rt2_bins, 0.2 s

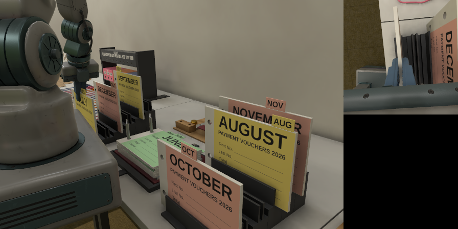R 207 414 153, -4 32 -95, 99 13 0, 5. Base. Camera 73 -509 364, 43 85 -31, 88 -47 -5

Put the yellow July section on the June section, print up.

0 129 123 153 128 128 128 255 128 128 128
